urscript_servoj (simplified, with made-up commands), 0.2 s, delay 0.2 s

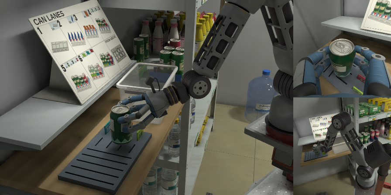R joints 21 23 128 9 -41 86, 900 -262 129, 83 -43 -35, -46 -89 -1, 57, tips 18 -37 146, 18 37 146, -18 36 146, -18 -37 146. Torso joints 350. Base. Camera 1387 407 600, -59 -68 -44, -75 66 -1
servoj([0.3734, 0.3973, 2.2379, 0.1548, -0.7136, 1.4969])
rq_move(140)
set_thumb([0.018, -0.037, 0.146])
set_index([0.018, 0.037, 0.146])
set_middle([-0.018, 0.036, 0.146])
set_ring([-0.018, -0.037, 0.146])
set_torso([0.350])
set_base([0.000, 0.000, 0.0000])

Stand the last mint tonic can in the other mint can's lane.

servoj([0.5996, 0.1367, 2.4151, -0.5491, -0.6559, 1.9453])
rq_move(169)
set_thumb([0.018, -0.012, 0.140])
set_index([0.018, 0.002, 0.135])
set_middle([-0.018, 0.000, 0.135])
set_ring([-0.018, -0.001, 0.135])
